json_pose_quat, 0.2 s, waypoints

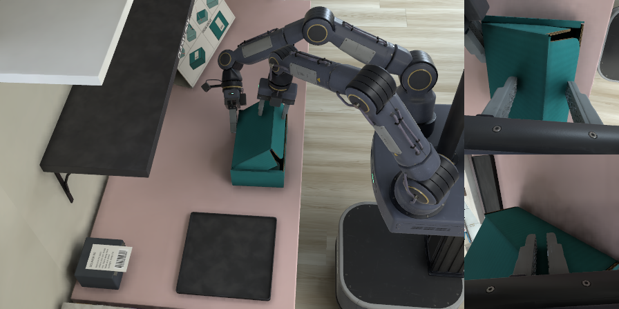R 625 -61 59, -9 81 -57, 6 -57 -82, 12. L 497 -50 155, 17 0 -99, -99 3 -17, 61. Base. Camera 396 1090 1412, 13 -61 -78, -99 -11 -7
{"right": {"position": [0.625, -0.061, 0.059], "rotation": [0.461, -0.886, -0.049, 0.027], "gripper": 0.012}, "left": {"position": [0.497, -0.050, 0.155], "rotation": [0.060, -0.695, 0.713, -0.060], "gripper": 0.061}, "base": [0.000, 0.000, 0.000]}

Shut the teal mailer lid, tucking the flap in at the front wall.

{"right": {"position": [0.624, -0.061, 0.059], "rotation": [0.461, -0.886, -0.050, 0.028]}, "left": {"position": [0.499, -0.050, 0.141], "rotation": [0.077, -0.694, 0.711, -0.081], "gripper": 0.058}}
